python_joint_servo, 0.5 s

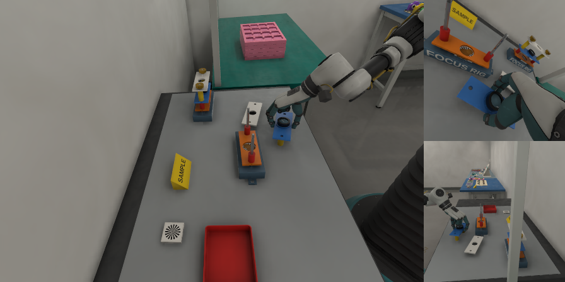R joints -8 29 93 -5 -65 64, 376 -476 53, 0 0 -100, 59 -81 0, 53, tips 15 13 124, 24 80 125, 6 81 125, -10 43 56, -22 42 51. Torso joints 425. Base. Camera 898 -111 538, -39 -63 -67, -81 58 -7
arm.servo_j([-0.145, 0.497, 1.624, -0.086, -1.130, 1.125])
arm.gripper.move(0.053)
arm.move_thumb(0.015, 0.013, 0.124)
arm.move_index(0.024, 0.080, 0.125)
arm.move_middle(0.006, 0.081, 0.125)
arm.move_ring(-0.010, 0.043, 0.056)
arm.move_little(-0.022, 0.042, 0.051)
torso.move(0.425)
base.move(0.000, 0.000, 0.000)

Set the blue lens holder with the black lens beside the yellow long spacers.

arm.servo_j([-0.156, 0.525, 1.680, -0.060, -1.177, 1.129])
arm.gripper.move(0.062)
arm.move_thumb(0.015, 0.011, 0.124)
arm.move_index(0.024, 0.082, 0.125)
arm.move_middle(0.006, 0.082, 0.125)
arm.move_ring(-0.010, 0.041, 0.064)
arm.move_little(-0.021, 0.040, 0.058)
